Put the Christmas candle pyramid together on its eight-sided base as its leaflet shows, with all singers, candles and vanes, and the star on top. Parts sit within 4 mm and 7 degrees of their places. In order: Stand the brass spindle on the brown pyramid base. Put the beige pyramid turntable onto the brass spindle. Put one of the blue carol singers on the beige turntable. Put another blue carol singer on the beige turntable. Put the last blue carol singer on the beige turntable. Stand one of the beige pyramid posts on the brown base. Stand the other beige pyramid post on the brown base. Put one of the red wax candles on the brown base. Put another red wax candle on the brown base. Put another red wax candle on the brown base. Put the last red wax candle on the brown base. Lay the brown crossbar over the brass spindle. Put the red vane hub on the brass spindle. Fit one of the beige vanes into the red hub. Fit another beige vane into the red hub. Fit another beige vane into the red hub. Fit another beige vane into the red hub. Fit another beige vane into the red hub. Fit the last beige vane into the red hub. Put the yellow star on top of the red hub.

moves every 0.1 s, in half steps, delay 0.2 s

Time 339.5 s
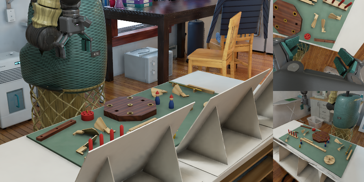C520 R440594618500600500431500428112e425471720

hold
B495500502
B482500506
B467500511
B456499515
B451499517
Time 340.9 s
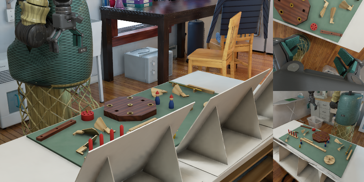C520 R429594640500600500436500423112e407471741

hold
hold
hold
hold
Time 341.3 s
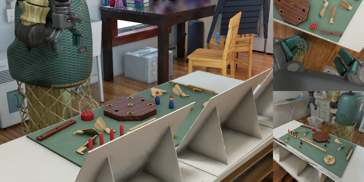C520 R429594640500600500436500423112e406471741

hold
R504502500500498500500
R510504504501494502500
R521508509503488503500
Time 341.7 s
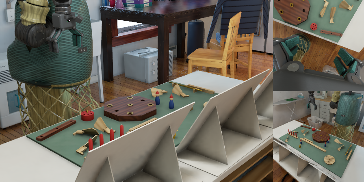C520 R429594640500600500436500423112e407471741

R531514511504482505500
R538518514507476506500
R547520520508470508500e505502476
R556524525509464507500e506504472
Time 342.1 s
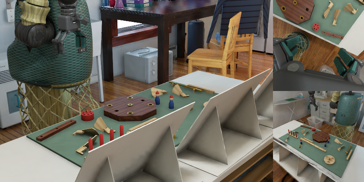C520 R434596642497600503445501417112e408472739

R564526530511458506500e510506468
R571530536511454506500e511506465
R575530540511450506500e513508464
R582532551514446507500e516510459
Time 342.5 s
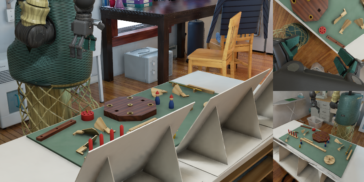C520 R447602648490599508470505405112e411473734

R586530557516444507500e515512457
R589528563515440505500e516512455
R591526568516438502500e515512453
R592522577518436501500e514514451
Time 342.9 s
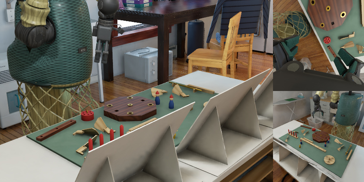C520 R464609659480597512511514402112e414475726

R591516584517434499500e514516451
R592512587516432498500e514518451
R591506588516434496500e516520450
R591502588515432494500e521524450
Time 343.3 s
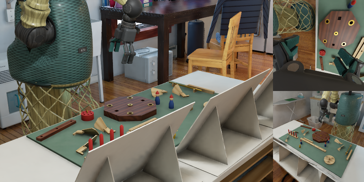C520 R484613676473596511555525421112e419479717

R591498584512430493500e524526453
R594498580508428492500e531530455
R599500572502428490500e539536458
R605502567499428487500e547540463
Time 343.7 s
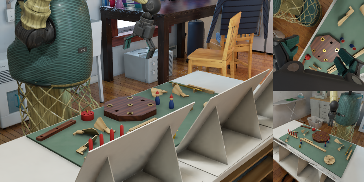C520 R504613695472596505588528462112e424484707

R608502563496428484500e549542467
R608496563493432483500e547542472
R601490562495440483500e544542475
R594484561495446483500e538538478
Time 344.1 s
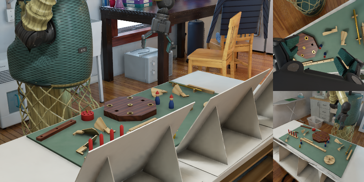C520 R527613709482598491597519513112e434492700

R588480557494452481500e535536479
R583478554496456480500e531534481
R572476548497462482500e527532482
R562474541498468484500e522528485
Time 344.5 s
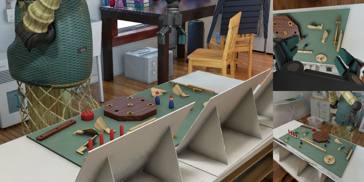C520 R546609722499598483587509549112e443501695

R553476534498474486500e519524488
R545478529497480488500e515520489
R533484523498484490500e512516493
R522488517499490492500e508510494
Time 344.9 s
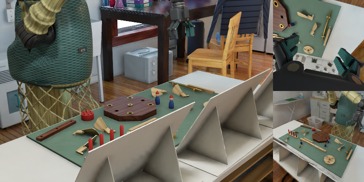C520 R559603730513597482574502567112e448507692

R512492508498494494500e503504497
hold
hold
hold
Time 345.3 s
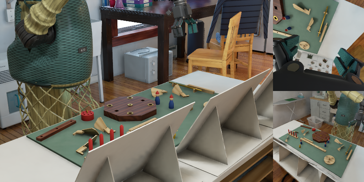C520 R564601733519596482570500572112e450509691

hold
R500518500
R501540502
R501572502
R499596503503500501460e528534495
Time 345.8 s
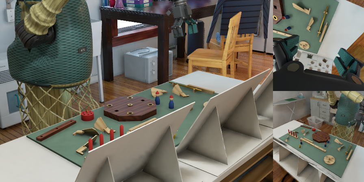C520 R564602733519596482570500572112e451510691

R499608503503500501460e534542493
R500610500502500499460e536542498
R501610502500500500460e538542502
R498610505500500500460e539546506
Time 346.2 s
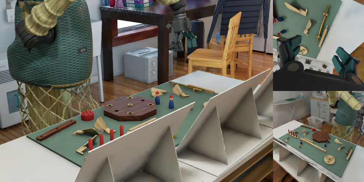C520 R564621734518597483570500572091e457516691

R499604503500500500462e535544505
R500592500
R500576500
R498560501
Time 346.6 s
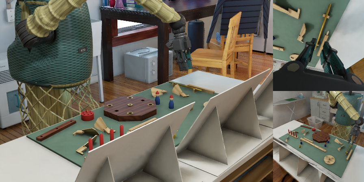C520 R564645734518597483570500572018e465526692

R499542503502502499500
R498528501
R500514500500500500500
hold
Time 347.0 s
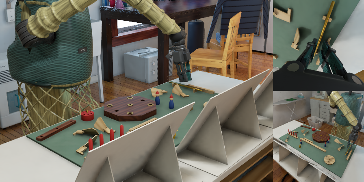C520 R563659734518597483570500571018e470532694

hold
hold
hold
R500502500
R499506498499500498500
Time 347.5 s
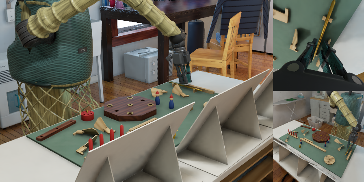C520 R563661734518597483570500571018e470533694

R499510498
R500512500e505508496
R500516500
R500520500
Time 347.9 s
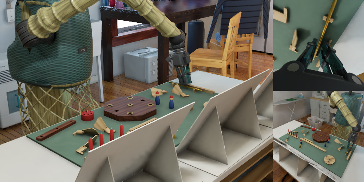C520 R563662734519597482570499571018e471533694

R500518500
R500512500
hold
hold
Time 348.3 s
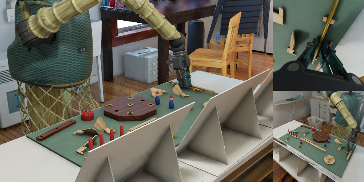C520 R564666734519597482570499571018e472535694

R501500502500500500482
hold
hold
hold
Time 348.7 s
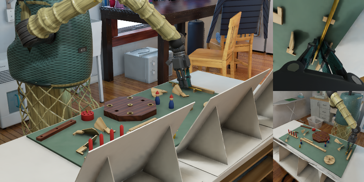C520 R564666734519597482570499571008e473536694

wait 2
R497480499503500501500
R494460496507502501500
R481442475517504504500
R466436454526506506500
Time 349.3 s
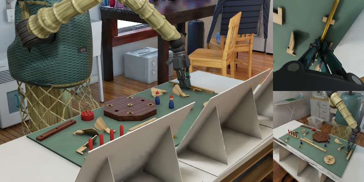C520 R563665734518597483570499571007e472535694

R451440434536510509500
R443452426540512514500e412522365
R440460423544512517500e410534371
R437464422547512520500
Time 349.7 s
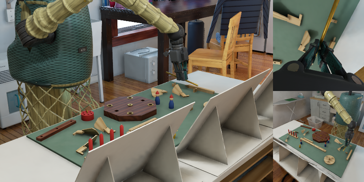C520 R557653725514599499574490567007e459533675

R434466419550512521500
R433470415551512524500
R433474415550512527500
R433476417551512529500
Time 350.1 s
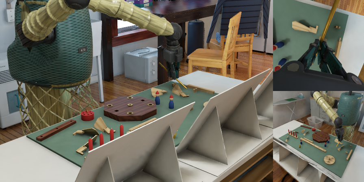C520 R544645709504595531581479554007e440543648

R431476418549510530500e425586429
R430478419547508530500
R427482418548508532500
R428484419546506533500
